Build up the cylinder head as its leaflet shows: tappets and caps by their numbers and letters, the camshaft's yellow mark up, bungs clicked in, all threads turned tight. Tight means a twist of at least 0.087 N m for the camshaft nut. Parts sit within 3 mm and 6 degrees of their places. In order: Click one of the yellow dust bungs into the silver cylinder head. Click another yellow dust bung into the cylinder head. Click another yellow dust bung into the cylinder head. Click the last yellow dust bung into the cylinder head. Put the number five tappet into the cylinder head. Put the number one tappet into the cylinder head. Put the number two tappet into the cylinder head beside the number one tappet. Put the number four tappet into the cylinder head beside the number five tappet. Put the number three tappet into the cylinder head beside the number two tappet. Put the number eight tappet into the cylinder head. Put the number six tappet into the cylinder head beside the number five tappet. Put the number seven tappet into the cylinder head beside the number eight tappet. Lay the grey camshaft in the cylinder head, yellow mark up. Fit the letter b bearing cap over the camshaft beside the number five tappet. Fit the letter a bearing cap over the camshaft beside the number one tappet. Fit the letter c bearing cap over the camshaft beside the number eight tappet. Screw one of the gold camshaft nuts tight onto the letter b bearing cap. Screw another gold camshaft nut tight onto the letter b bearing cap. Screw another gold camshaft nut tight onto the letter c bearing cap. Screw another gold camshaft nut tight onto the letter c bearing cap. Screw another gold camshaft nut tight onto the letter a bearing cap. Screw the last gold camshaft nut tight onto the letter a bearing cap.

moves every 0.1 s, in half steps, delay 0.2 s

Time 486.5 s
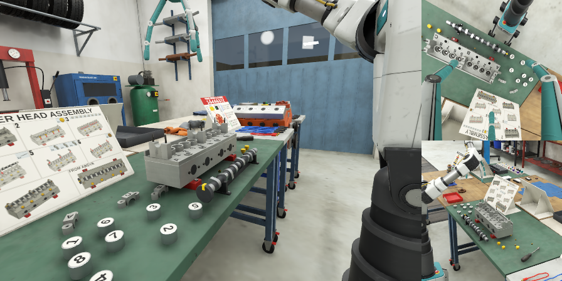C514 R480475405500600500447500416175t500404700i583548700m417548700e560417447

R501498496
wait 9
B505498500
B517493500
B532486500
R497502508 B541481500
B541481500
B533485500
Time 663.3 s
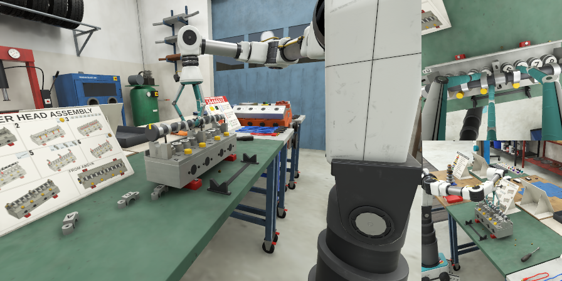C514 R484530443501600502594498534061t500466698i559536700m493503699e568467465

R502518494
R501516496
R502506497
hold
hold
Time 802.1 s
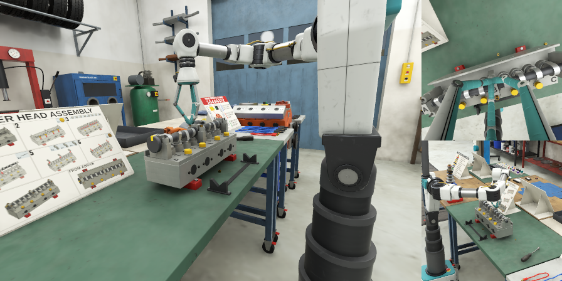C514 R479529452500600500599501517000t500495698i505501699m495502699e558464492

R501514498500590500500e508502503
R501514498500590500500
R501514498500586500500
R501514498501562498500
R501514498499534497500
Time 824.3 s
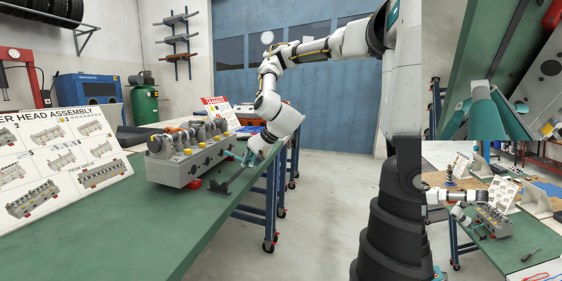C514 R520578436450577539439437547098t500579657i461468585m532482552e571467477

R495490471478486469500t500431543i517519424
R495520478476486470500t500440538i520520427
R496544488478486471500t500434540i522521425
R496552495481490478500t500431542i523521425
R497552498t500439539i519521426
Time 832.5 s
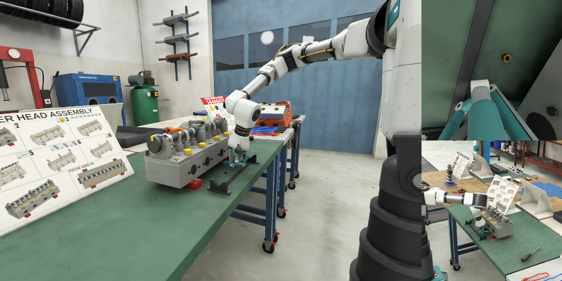C514 R516588450476595519426470560095t500575664i462468585m532482552e588468485

R532494473t500416544i519519426
R530496472t500418543i521521425
R530498472t500416543i516519425
R530500472t500417542i516520425
R532500473t500416543i520520427
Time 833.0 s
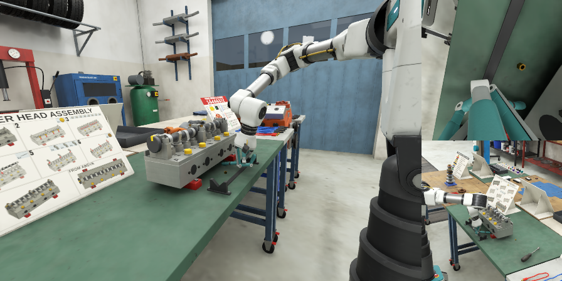C514 R523588444479596516425474561095t500575664i461468585m532482552e590468486

R532500473t500417542i517519424
R532502473t500416542i520520427
R527498477t500418541i522521425
R518490483t500417542
R509472489i519521426
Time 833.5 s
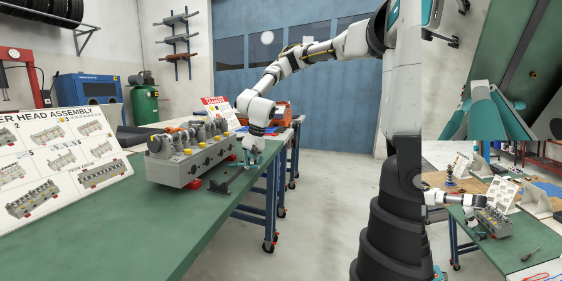C514 R530588439479596516425474561095t500575664i461468585m532482552e591469486

R503446495i519520427
R501440498t500432535i522521425
R502456497t500437533i521521424
Rt500438533
Rt500438535i516520425
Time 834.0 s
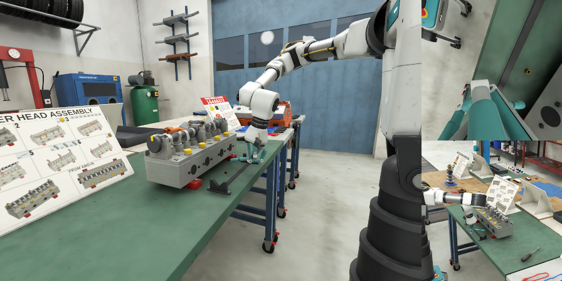C514 R532580438479597516425474561095t500576663i462468585m532482552e593466487

Rt500442536i522521424
Rt500437539i517519425
Ri520520427
hold
Ri522521425
Ri519521427
Ri520520427
Rt500437542i519520427
hold
Rt500437541i520521425
R497498498502500501500t500437540i519519426
R493496500506500506500i521521425
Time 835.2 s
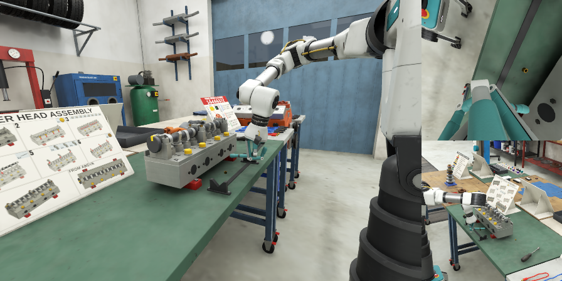C514 R532579438480597516425474561098t500579656i462468585m532482552e593464487

R487494501511500512500i516519425e487498494
R483490501517500518500i516520425
R480490501522500524500i520520427
R480490501525500528500i517519424
R480494501525500531500i520520427
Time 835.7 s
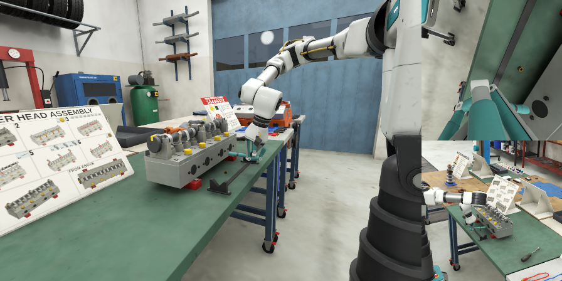C514 R529578439473594522427465559098t500580655i461468585m532482552e591464486

R478494500526500534500i522521425
R478500500525502531500
R478508500524502530500i519521426
R483520501520500525500i519520427
R491530499513500516500i522521425
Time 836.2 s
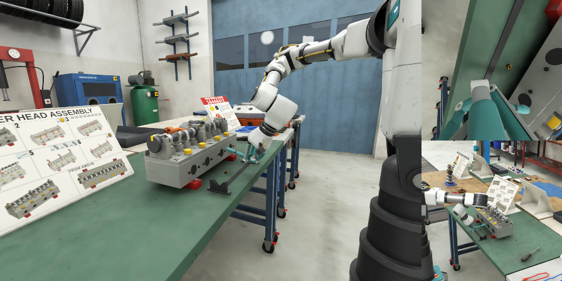C514 R523577441454580538438440551098t500580655i462468585m532482552e584470483

R497530498i521521424
R499518497
Ri516520425
Ri522521424
Ri517519425
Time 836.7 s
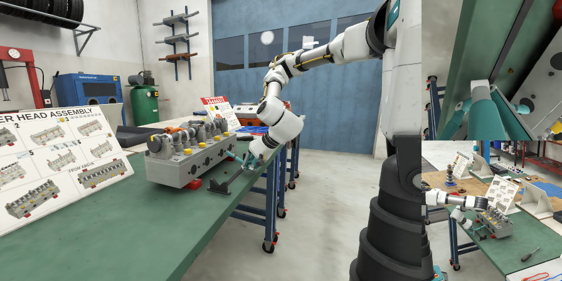C514 R520581441447572544444431546098t500580655i461468585m532482552e579478480

Ri520520427
hold
Ri522521425
Ri519521427
Ri520520427
Ri519520427
hold
Ri520521425
Ri519519426
R503500499496500495500i521521425
R509504501489500488500i516519425
R512508503483500479500i516520425
R516510505477500473500i520520427
R517512507475500469500i517519424
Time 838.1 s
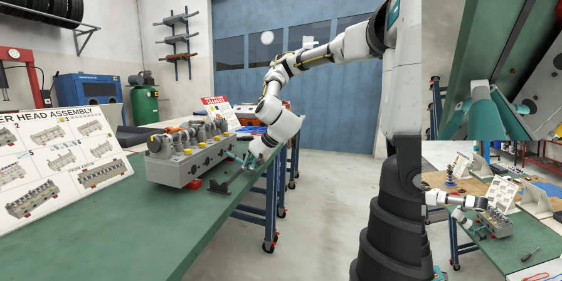C514 R522582441450576541441435548098t500580655i461468585m532482552e580477481

R517512507473500468500i520520427e535456516
R511512509475500469500i522521425
R501512513479500474500
R488510518485500483500i519521426
R476506522i519520427
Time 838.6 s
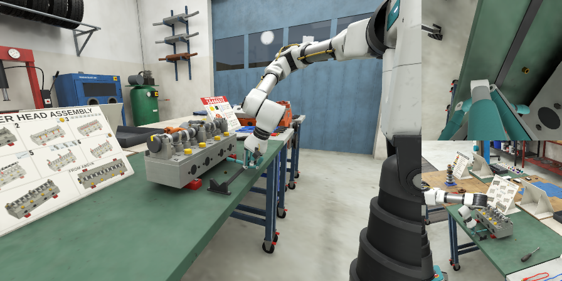C514 R526586442468591527430459558098t500580655i462468585m532482552e587469484

R468504527496500495500i522521425
R461500530i521521424
R461498530498500499500t500430543
R467498524t500421547i516520425
R474498519501500503500t500419548i522521424
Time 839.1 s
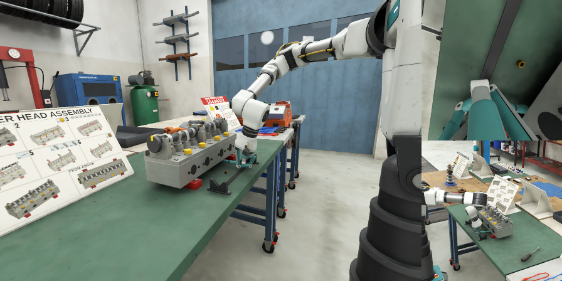C514 R521588448474594522427467560098t500579655i462468585m532482552e588467485

R477498516502500504500t500424545i517519425
R478500515504500505500t500437539i520520427
R478500515506500506500t500437537
R477500516506500506500t500437539i522521425
R476500518t500423544i519521427
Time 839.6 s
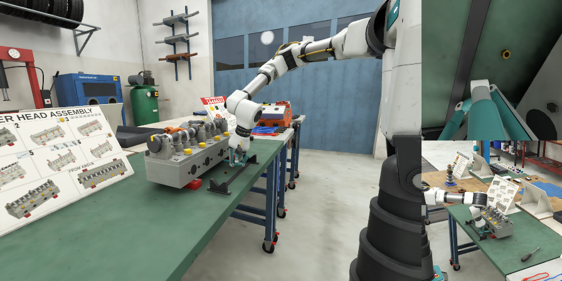C514 R515589452473594522428465560097t500578659i462468585m532482552e587467485

R478498515i520520427
R488498507498500499500t500417546i519520427
R496498502498500496500t500424544
R501498498496500495500t500417546i520521425e498492499
R501500498494500494500t500416547i519519426e498494499
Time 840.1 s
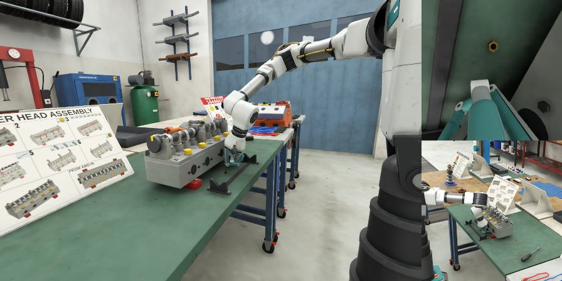C514 R510589456471593524429462559097t500578659i462468585m532482552e586467484

Rt500410548i521521425
Rt500417546i516519425
Rt500420545i517520425
R501502498497500493500t500422544i520520427
Rt500419545i517519424
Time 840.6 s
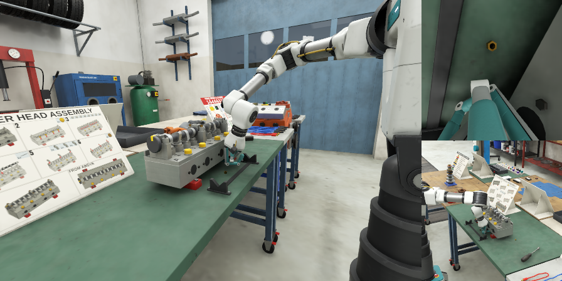C514 R510588456471593523429463559097t500577660i461468585m532482552e586466484

Rt500420545i520520427
Rt500422544i522521425
R501502498498500496500t500420545
R501504498499500497500i519521426
Rt500413547i519520427
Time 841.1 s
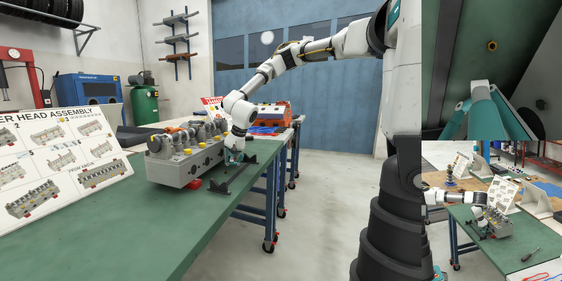C514 R510588456471593523428463559096t500578660i462468585m532482552e585466484

R501504498499500497500t500414546i522521425
Rt500417544i521521425
hold
R501502498496500495500i516520425
Rt500413547i522521424
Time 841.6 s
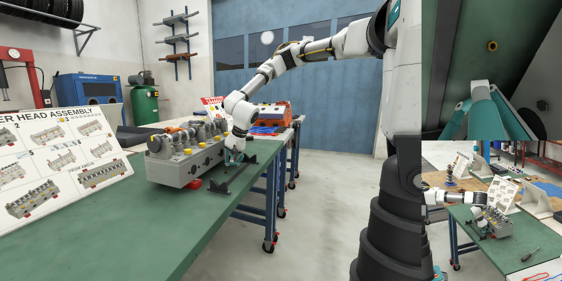C514 R510588456470592525429461559096t500577660i462468585m532482552e585466484

Rt500417546i517519425
Rt500420545i520520427
R502504497t500422543
R506504494498500496500t500420544i522521425
R507504493t500422543i520521427
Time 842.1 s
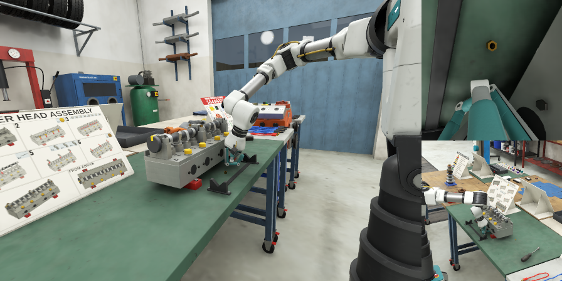C514 R510588456469592525429461559096t500577661i461468585m532482552e585466484

R511504490i520520427
R512502489498500496500t500420544i519520427
R513502487
R513502487498500496500t500422543i520521425
R513502487497500493500t500422543i519519426
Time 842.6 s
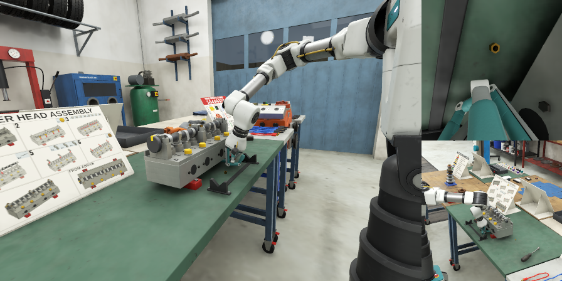C514 R511588455470592524429461559096t500577661i461468585m532482552e586467484

R514502485494500491500t500420544i521521425
R514500485492500490500i516519425
R510500488i516520425
R505498492496500495500t500438534i520520427
R503498495t500430537i517519424
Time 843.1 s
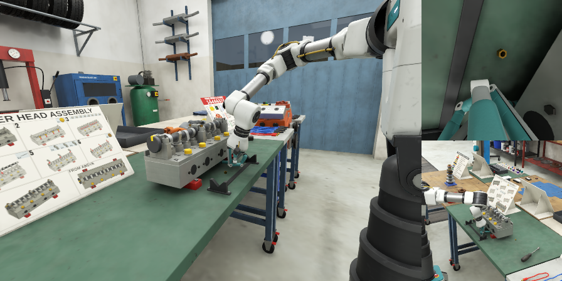C514 R514589453473594522428465560095t500574665i461468585m532482552e586466484

Rt500431537i520520427
Rt500440534i522521425
Rt500440535
Rt500442534i519521426
Rt500437539i519520427
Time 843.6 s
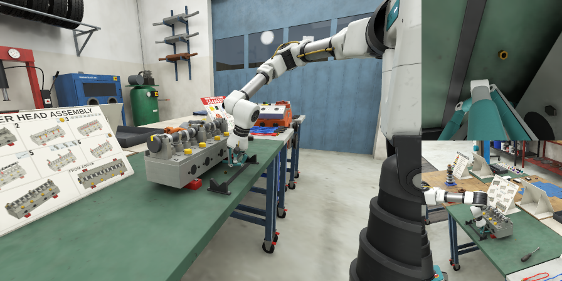C514 R514589452475595521427467560097t500578659i462468585m532482552e586466484

R501498498t500437540i522521425
Rt500429545i521521424
Rt500428544i520521425
R501498498t500432542i516520425
Rt500440537i522521424
Rt500434539i517519425
R502498497t500442536i520520427
R512496489t500437539
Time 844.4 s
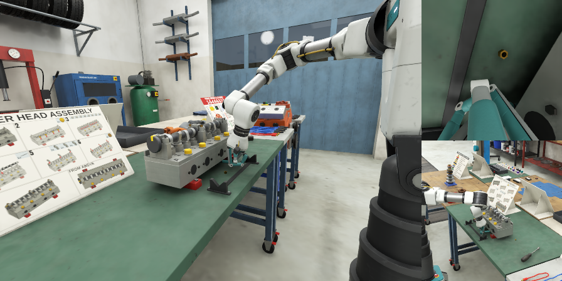C514 R514589452475595521427467560097t500578658i461468585m532482552e586466484

R524494478t500439540i522521425
R534494470t500436542i519521427
R539494466i520520427
R540494464502500501500t500434541i519520427
R542492465503500502500t500441537
